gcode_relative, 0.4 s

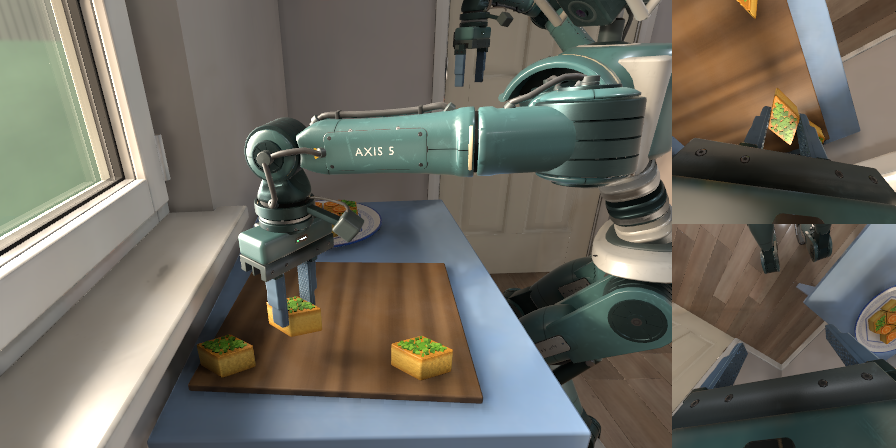R 336 -105 1068, 0 0 -100, 0 100 0, 110. L 222 664 853, 1 0 -100, 4 100 1, 37. Base. Camera -118 964 1163, 60 -69 -40, -77 -64 -5

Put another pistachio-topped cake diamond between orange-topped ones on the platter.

T2 G91 G1 X55.4 Y-54.4 Z11.7 A-0.2 B0.2 C10.7 S33.8
